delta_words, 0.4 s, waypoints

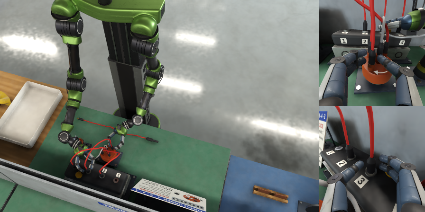R -435 1677 587, 35 25 -90, -91 -12 -39, 35, tips 0 -28 146, 12 25 147, -12 24 147. L -300 1725 753, -39 14 -91, -92 2 40, 23, tips 0 21 144, 12 -20 146, -12 -20 146. Base. Camera 1852, 0 85 52, 100 0 0

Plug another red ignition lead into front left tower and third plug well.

R left 7 up 4 away 16 tipaway 0 open 1t500500500i500500500m500502500 L right 7 up 2 away 16 tipaway 0 open 3t500501501i500499501m500498500 B500500500
